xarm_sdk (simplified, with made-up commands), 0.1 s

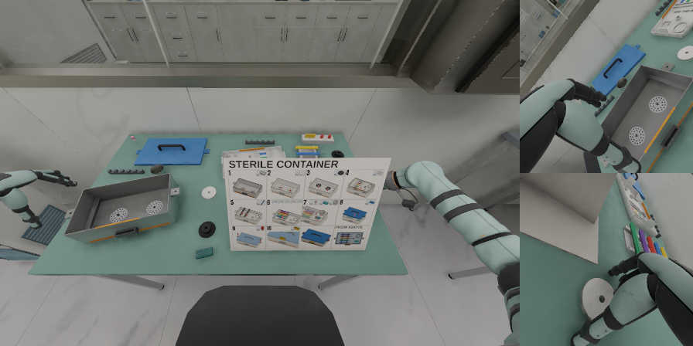R 484 -377 8, 0 0 -100, 49 87 0, 62, tips 13 -11 103, 13 89 104, 5 37 63. L 320 441 251, 0 -1 -100, -100 0 0, 81, tips 13 10 103, 18 -89 104, 3 -90 105. Base. Head 0 44. Camera 138 1 580, 62 0 -78, 0 -100 0
right.set_servo_cartesian([484.1, -376.5, 7.7, 179.9, -0.1, 150.8])
right.set_gripper_position(651)
right.move_thumb(13.2, -11.1, 103.1)
right.move_index(13.4, 89.5, 103.7)
right.move_middle(5.4, 36.8, 62.9)
left.set_servo_cartesian([319.9, 441.4, 251.2, -179.9, -0.3, -90.1])
left.set_gripper_position(850)
left.move_thumb(12.7, 10.3, 103.3)
left.move_index(17.8, -89.0, 104.3)
left.move_middle(3.4, -89.5, 105.2)
base.move(0.0, 0.0, 0.0)
head.move(0.1, 44.1)

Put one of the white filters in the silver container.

right.set_servo_cartesian([484.5, -377.7, 2.6, 179.9, -0.1, 150.8])
right.set_gripper_position(644)
right.move_thumb(12.6, -10.3, 103.3)
right.move_index(12.4, 88.5, 103.7)
right.move_middle(5.5, 36.1, 62.9)
left.set_servo_cartesian([320.4, 441.2, 251.0, -180.0, -0.2, -90.1])
base.move(-0.1, 0.0, 0.0)
